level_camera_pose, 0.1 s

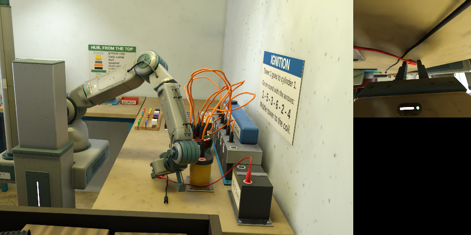R -43 496 1071, -39 64 66, -86 1 -51, 26. Base. Camera 512, 1 26 97, 100 -4 0
R489624518461564566414501449026 B500500500

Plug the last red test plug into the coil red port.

R489625518461564566414500448000
